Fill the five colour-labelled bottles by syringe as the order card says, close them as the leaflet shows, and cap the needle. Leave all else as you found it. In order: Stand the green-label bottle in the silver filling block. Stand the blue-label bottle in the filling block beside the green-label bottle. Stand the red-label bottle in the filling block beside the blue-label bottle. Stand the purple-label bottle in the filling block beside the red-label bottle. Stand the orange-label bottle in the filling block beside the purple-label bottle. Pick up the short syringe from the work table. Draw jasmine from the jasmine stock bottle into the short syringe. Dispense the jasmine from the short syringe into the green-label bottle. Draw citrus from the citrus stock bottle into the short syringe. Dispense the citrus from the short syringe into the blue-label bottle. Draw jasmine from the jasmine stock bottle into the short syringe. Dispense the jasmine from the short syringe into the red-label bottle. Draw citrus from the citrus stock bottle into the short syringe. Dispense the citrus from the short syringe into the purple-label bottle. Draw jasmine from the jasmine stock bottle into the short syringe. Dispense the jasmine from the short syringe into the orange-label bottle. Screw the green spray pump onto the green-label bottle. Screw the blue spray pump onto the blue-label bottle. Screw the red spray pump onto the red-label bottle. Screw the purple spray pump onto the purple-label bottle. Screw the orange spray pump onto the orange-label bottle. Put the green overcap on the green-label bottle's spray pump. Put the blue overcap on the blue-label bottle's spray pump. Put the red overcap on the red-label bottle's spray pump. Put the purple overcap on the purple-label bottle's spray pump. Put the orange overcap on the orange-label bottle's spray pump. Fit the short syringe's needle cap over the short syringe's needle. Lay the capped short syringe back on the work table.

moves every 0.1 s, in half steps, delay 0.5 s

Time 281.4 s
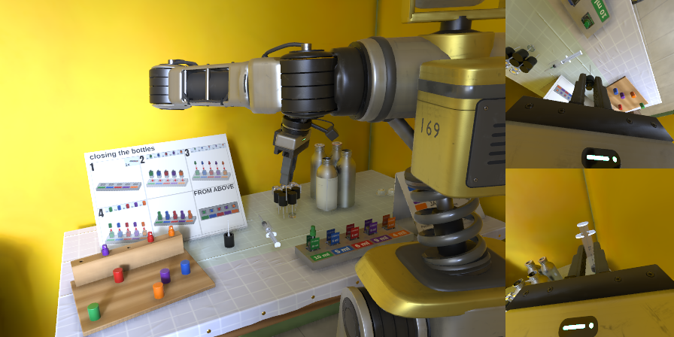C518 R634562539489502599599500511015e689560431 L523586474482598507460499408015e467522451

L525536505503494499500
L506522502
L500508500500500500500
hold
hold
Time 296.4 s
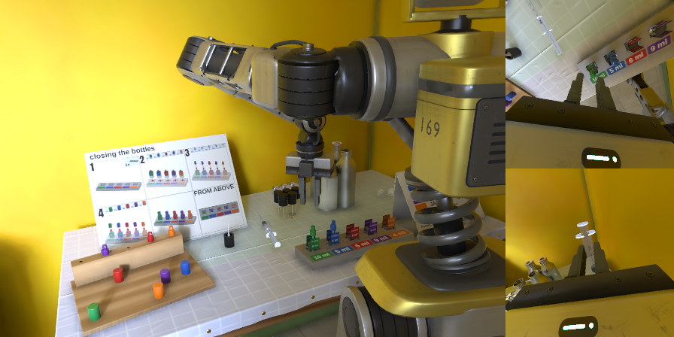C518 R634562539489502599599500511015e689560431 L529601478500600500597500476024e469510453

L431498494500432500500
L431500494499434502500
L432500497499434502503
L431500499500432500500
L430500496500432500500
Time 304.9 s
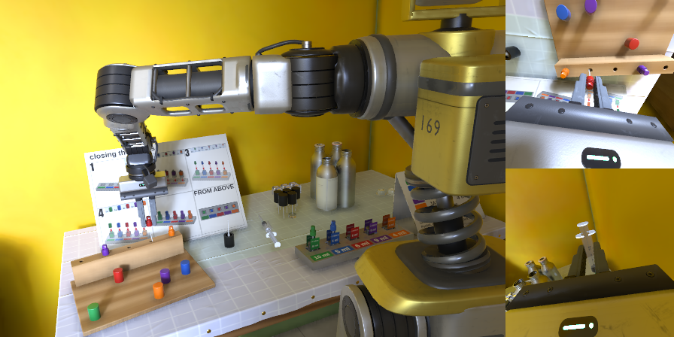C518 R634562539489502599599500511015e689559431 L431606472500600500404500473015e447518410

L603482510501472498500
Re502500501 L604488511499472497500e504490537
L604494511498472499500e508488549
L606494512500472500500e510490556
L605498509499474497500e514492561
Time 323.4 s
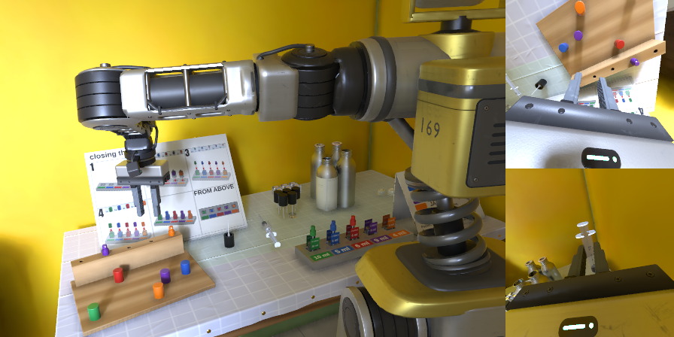C518 R634562539489502599599500511015e689560431 L430598461501600500400501500030e447518397

L451522493500454500500
L472512495502474501500
hold
hold
hold
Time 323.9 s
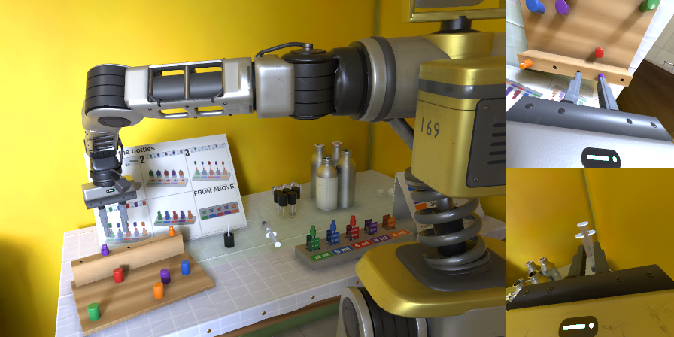C518 R634562539489502599599500511015e689560431 L413607458500600500416500445030e447518405

hold
hold
hold
L500504500
L499522502
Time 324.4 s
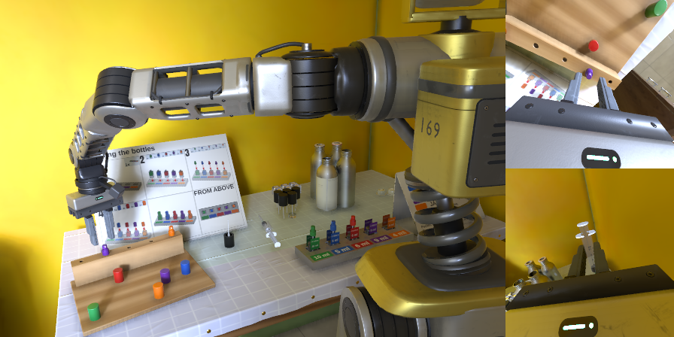C518 R634562539489502599599500511015e689560431 L406610457500600500430500428030e447520410

L501538503500500500494
L502542501
L500534500
L500518500
hold
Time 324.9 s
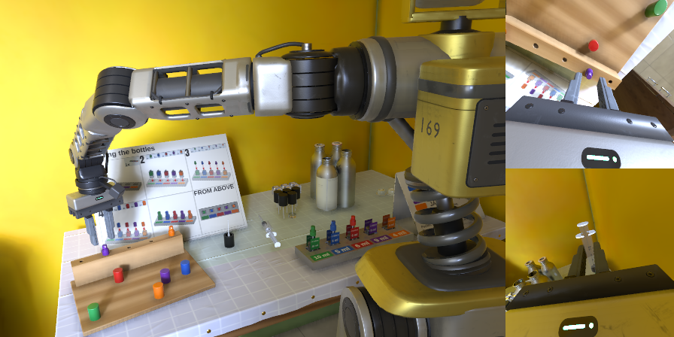C518 R634562539489502599599500511015e689560431 L406610457500600500430500429030e447520410

hold
L500500500500500500484
hold
hold
hold
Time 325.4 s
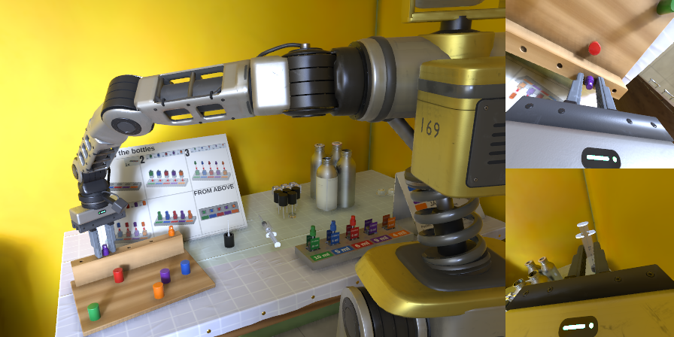C518 R634562539489502599599500511015e689560431 L406619457500600500430500429024e449524415

hold
hold
hold
hold
hold
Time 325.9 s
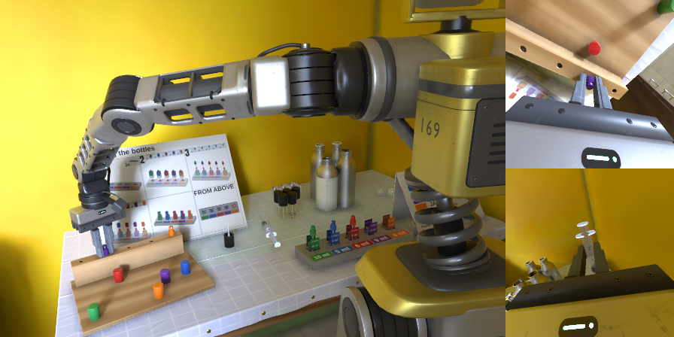C518 R634562539489502599599500511015e689560431 L406619457500600500430500429015e449524415

hold
hold
hold
hold
hold
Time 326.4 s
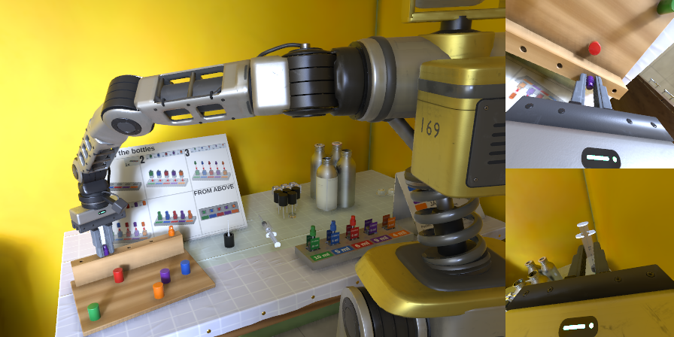C518 R634562539489502599599500511015e689560431 L406619457500600500430500429015e449524415

hold
hold
hold
hold
hold
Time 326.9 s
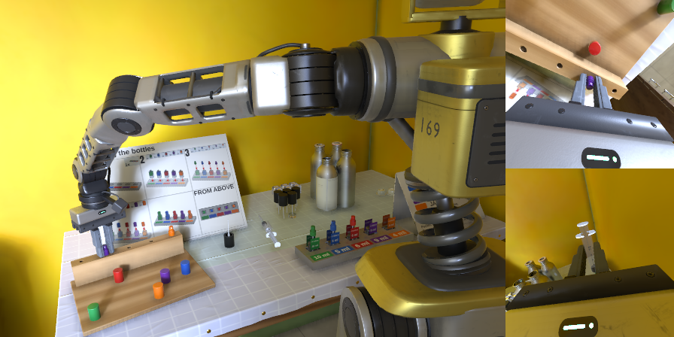C518 R634562539489502599599500511015e689560431 L406619457500600500430500429015e449524415

hold
hold
hold
hold
hold
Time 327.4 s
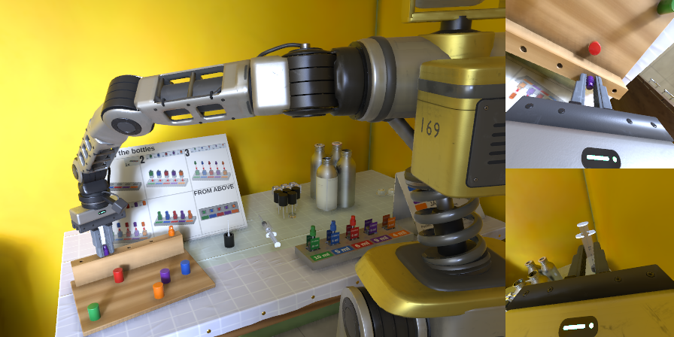C518 R634562539489502599599500511015e689560431 L406619457500600500430500429015e449524415

hold
hold
hold
hold
hold
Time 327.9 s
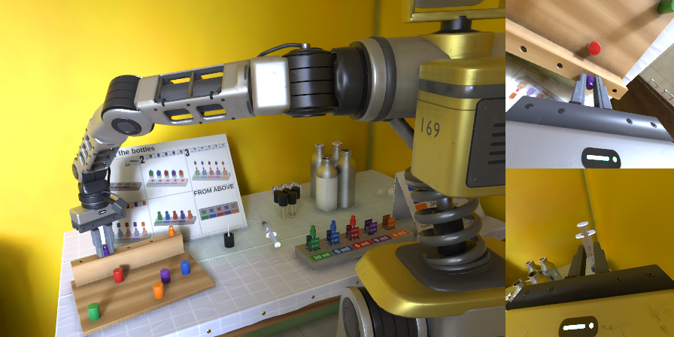C518 R634562539489502599599500511015e689560431 L406619457500600500430500429015e449524415

hold
hold
hold
hold
hold
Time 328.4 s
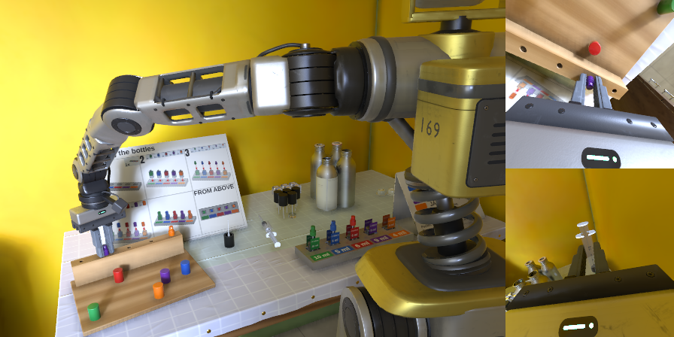C518 R634562539489502599599500511015e689560431 L406619457500600500430500429015e449524415

hold
hold
hold
hold
L500474500
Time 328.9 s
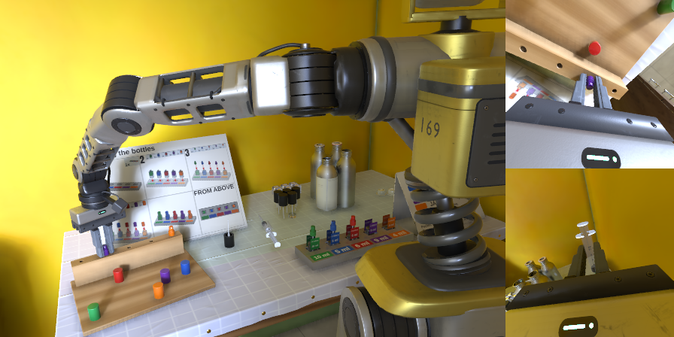C518 R634562539489502599599500511015e689560431 L406619457500600500430500429015e449524415

L500448500
L503432499
L511430502
L533434508498496499500
L560442512498492499500
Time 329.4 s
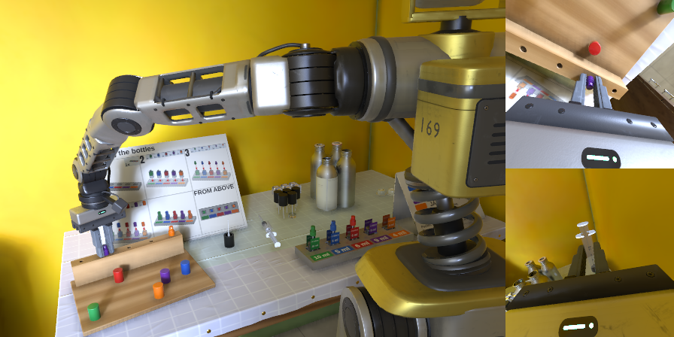C518 R634562539489502599599500511015e689560431 L406619457500600500430500429015e449524415

L582448515500490500500
L592454517500488500500
L596456519498488499500
L599456519499488497500
L599456519499488497500
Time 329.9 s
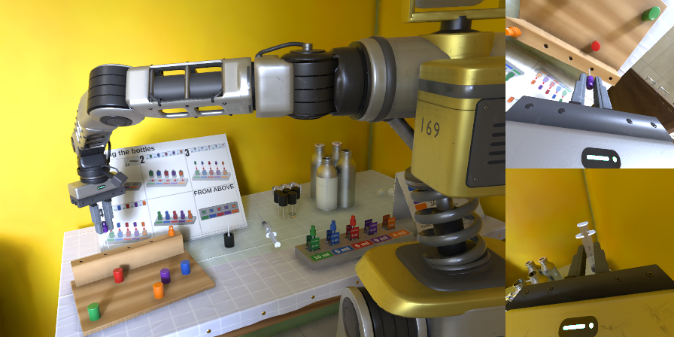C518 R634562539489502599599500511015e689560431 L409602458500600500431500428015e447518404

L599456519499488497500
L599456519498488499500
L597458521500488500500
L597458521501490498500
L599456519499490497500
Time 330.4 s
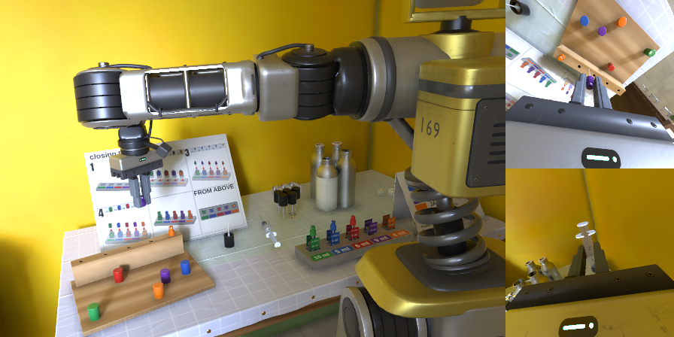C518 R634562539489502599599500511015e689560431 L434589463499600500439500421015e447518394

L599456519498488499500
L599458519498488499500
L599462519499488497500e507476561
L600472520501488498500e511470568
L605490521500486500500e518472580
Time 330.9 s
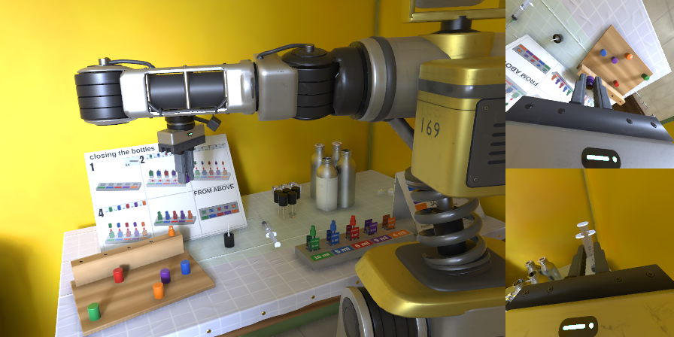C518 R634562539489502599599500511015e689560431 L463576469499600501449500414015e447516400

L605506521498486499500e525480587
L602522521499488497500e531484586
L600534520501488498500
L599540519501488498500
L599540519501488498500
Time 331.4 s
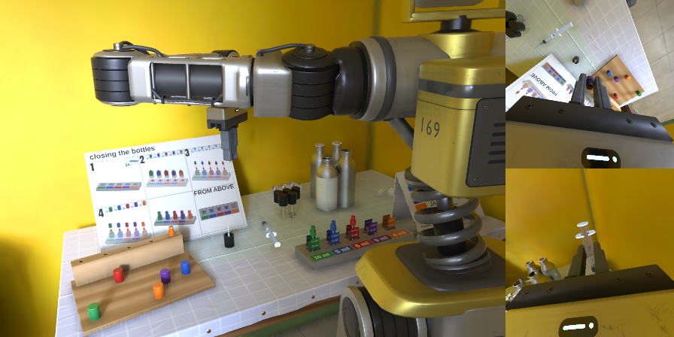C518 R634562539489502599599500511015e689559431 L487566473500600500458500409015e448511413

L597540521501488498500
L597540521500488500500e569510583
L599540519500488500500e575512578
L600542520501488498500e584516572
L597542521501488498500
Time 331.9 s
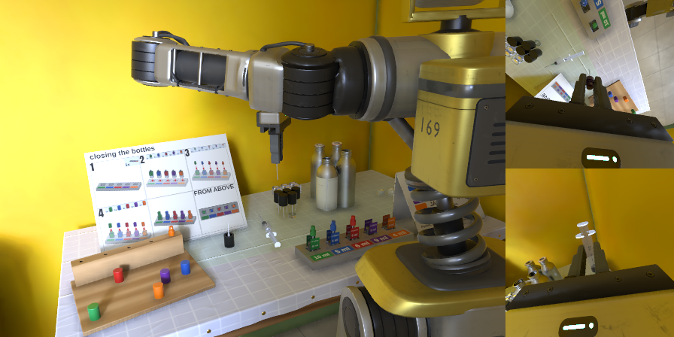C518 R634562539489502599599500511015e689559431 L518574479500600500470500405015e461507442

L597540521501490498500
L597540521501490498500
L597540521502488501500
L593538520502488501500
L582536518501490498500
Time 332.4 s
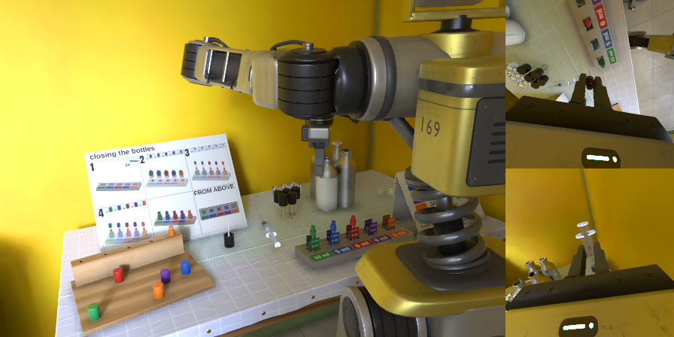C518 R634562539489502599599500511015e689560431 L543584484500600499480499402015e478510460

L554538510501494498500
L525536505
L507522505
hold
L498502499
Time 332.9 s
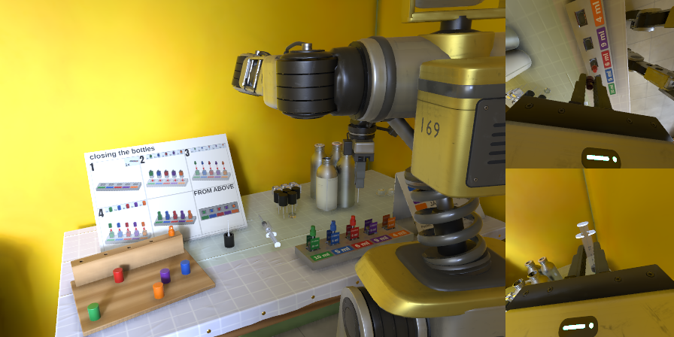C518 R634562539489502599599500511015e689560431 L569595490499600500491500400015e503519472

L498500499
hold
hold
hold
hold
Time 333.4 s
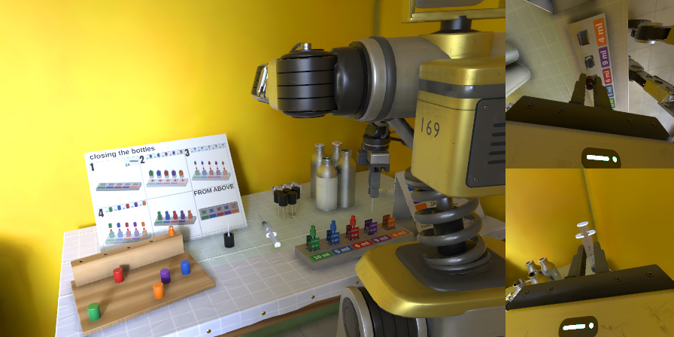C518 R634562539489502599599500511015e689560431 L577602491500600500493500400015e511524473

L497500501
hold
L500500500
hold
hold
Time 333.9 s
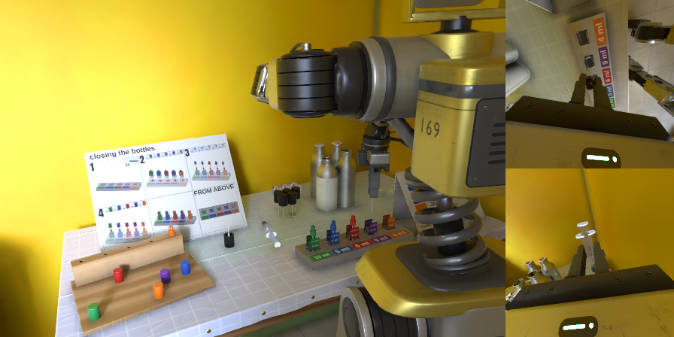C518 R634562539489502599599500511015e689560431 L577602491500600500493500400015e511524473

hold
L501510498
L503520499
L502526501
L500528500
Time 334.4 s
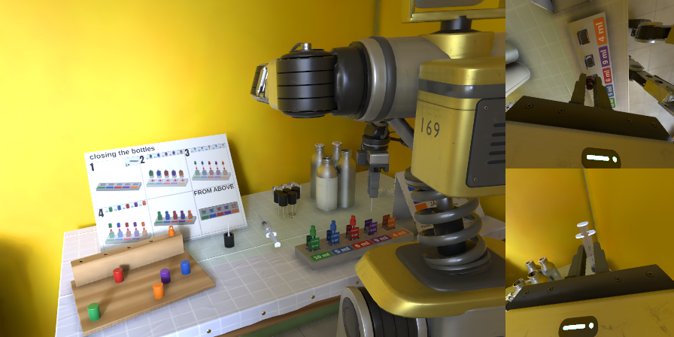C518 R634562539489502599599500511015e689560431 L577602491500600500493500400015e511524473

L500534500
L500540500
L500542500
L500538500
L500526500
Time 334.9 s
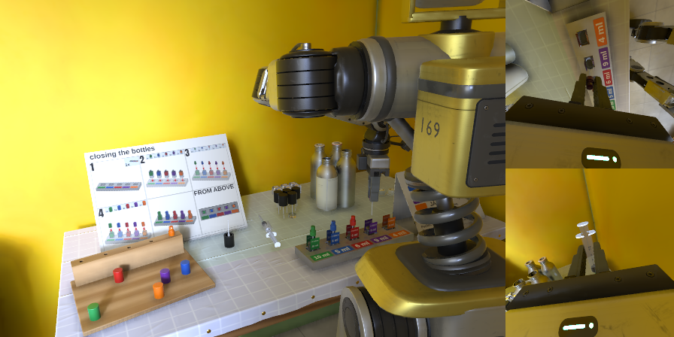C518 R634562539489502599599500511015e689560431 L577605491500600500493500400015e512526473

L500516500501506498500
L500508500500546500500
L500506500500586500500e508490503
L500504500500604500500
L500502500500608500500
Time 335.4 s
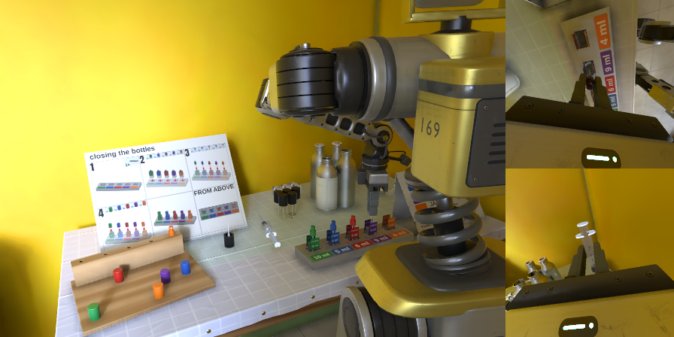C518 R634562539489502599599500511015e689560431 L577616491500600500493500400015e514532472

L500502500500610500500
L500502500500610500500
L500502500500610500500
L500502500500610500500
L500502500500610500500
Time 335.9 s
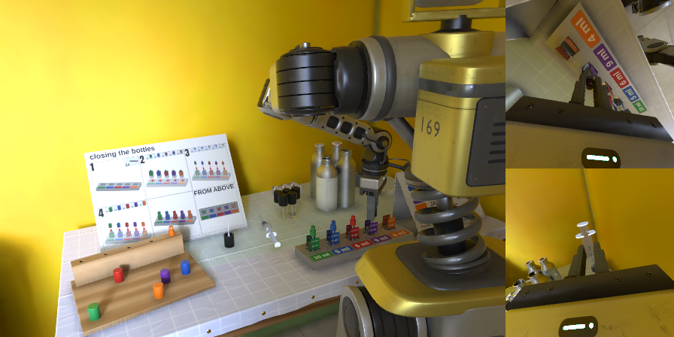C518 R634562539489502599599500511015e689559431 L577618491500600500443500418015e515532472

L500502500500610500500
L500502500500610500500
L500502500500608500500
L500502500500608500500
L500502500500610500500e508492503
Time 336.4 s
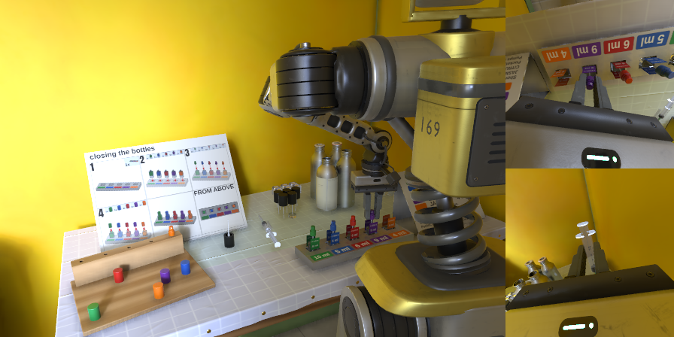C518 R634562539489502599599500511015e689559431 L577618491500600500400500507015e515530473

L500502500500610500500
L500502500500610500500
L500502500500610500500
L500502500500610500500
L501502498500610500500
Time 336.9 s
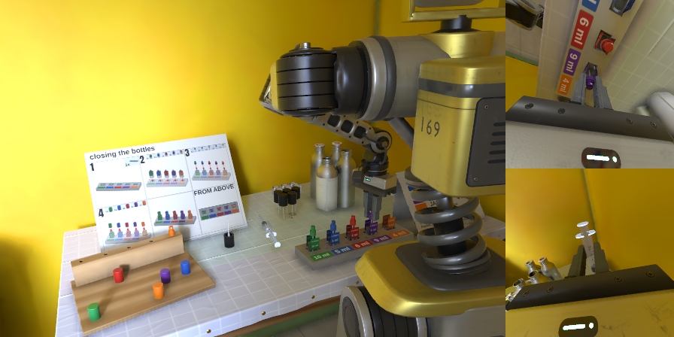C518 R634562539489502599599500511015e689559431 L577619491500600500454500589015e516529473

L501502498500610500500
L500502500500610500500
L500502500499610502500
L500502500499608502500
L500502500500608500500
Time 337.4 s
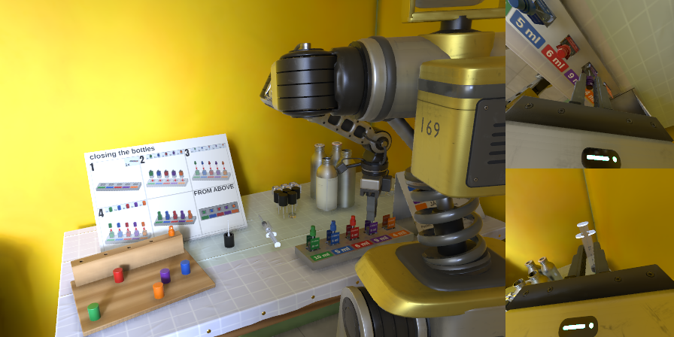C518 R634562539489502599599500511015e689560431 L577619491500600500553500585015e517528473

L500502500500610500500
L500502500500610500500
L500502500500610500500
L500502500500602500500e506494502
L500502500500564500500
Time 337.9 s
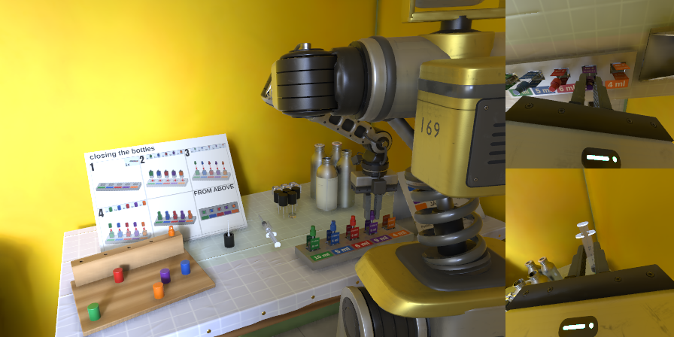C518 R634562539489502599599500511015e689560431 L577619491500600500600500498015e517527474

hold
hold
L500502500500500500500
hold
hold
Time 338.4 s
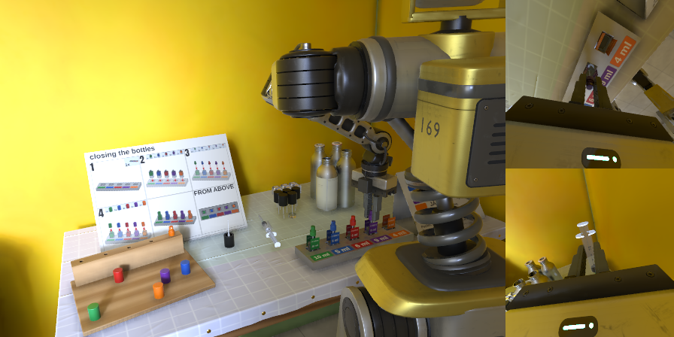C518 R634562539489502599599500511015e689560431 L577619491500600500551500414015e518527474

hold
L500502500500500500510
L500502500500500500507
L500500500500488500500
L500498500500448500500
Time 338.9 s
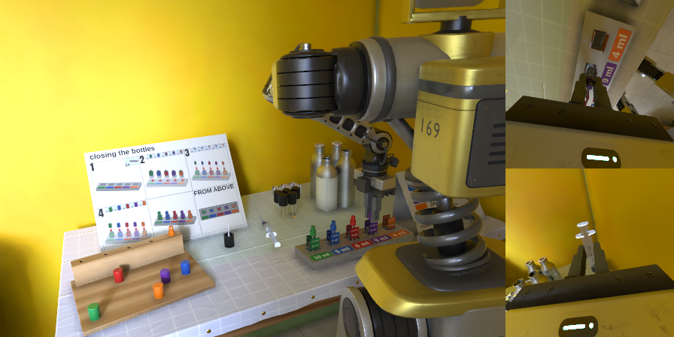C518 R634562539489502599599500511015e689560431 L577619491500600500542500409015e518526474

L500496500500410500500
L499498502500394500500
L499500502500392500500
L500500500500390500500
L500500500500390500500
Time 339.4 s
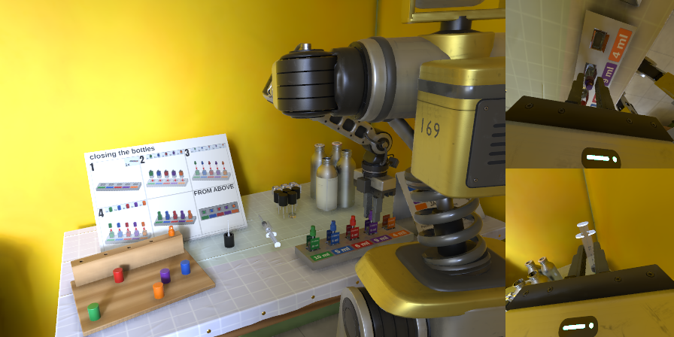C518 R634562539489502599599500511015e689560431 L577619491500600500545500410022e518526474

L500500500500392500500e500498500
L502500501500392500500
L503500499501392498500
L501500498501390498500
L500500500500390500500
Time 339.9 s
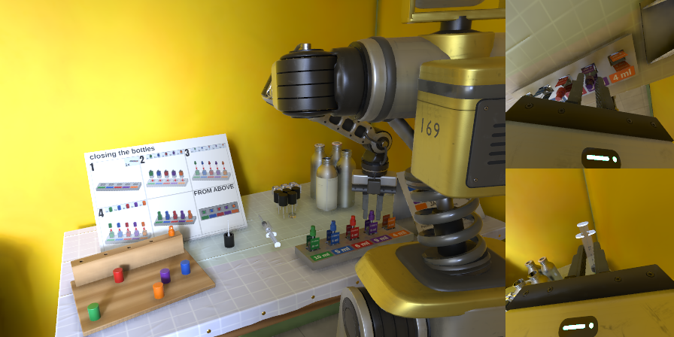C518 R634562539489502599599500511015e689560431 L577619491499600500599500484022e517527474

L500500500500392500500
L500500500500392500500
L500498500500390500500e500500500
L499498502500390500500
L500500500500392500500
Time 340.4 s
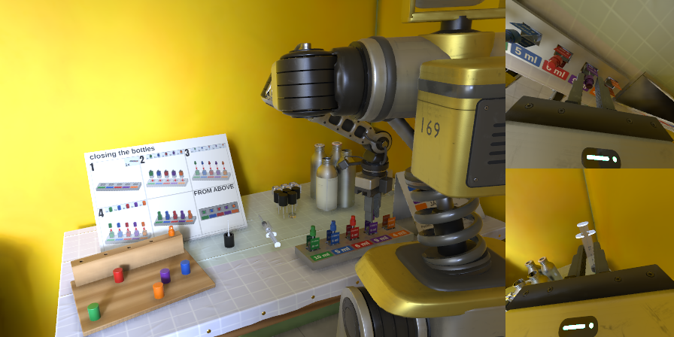C518 R634562539489502599599500511015e689560431 L577619491500600500557500582022e517528473

L500502500500392500500
L500500500500390500500e500500500
L500500500500390500500
L500500500500392500500
L500500500500392500500
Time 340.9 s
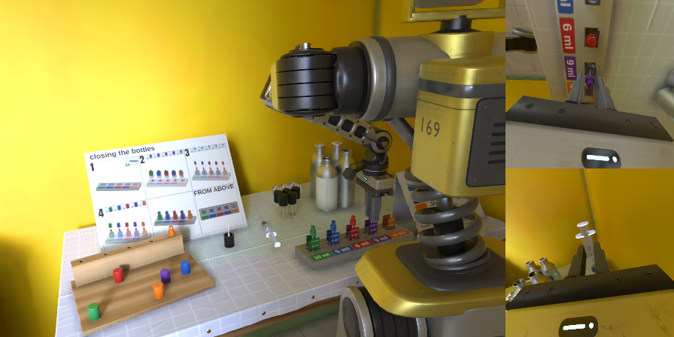C518 R634562539489502599599500511015e689559431 L577619491500600500468500595022e517529473

L500500500500392500500
L500500500500390500500
L500500500500390500500
L500500500500392500500e500502500
L500500500500392500500
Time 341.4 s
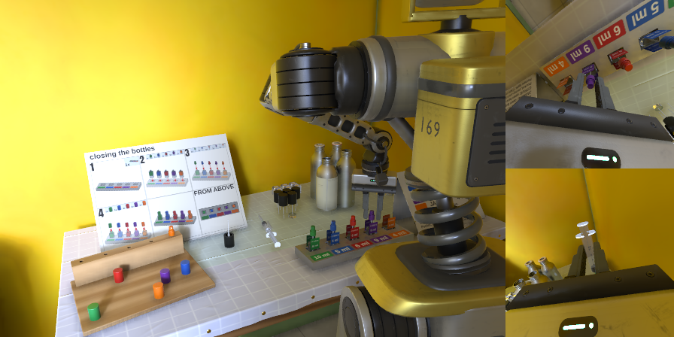C518 R634562539489502599599500511015e689559431 L577619491500600500402500522022e516530473

L500500500500392500500
L498500499500402500487
L500500500500440500500
hold
hold
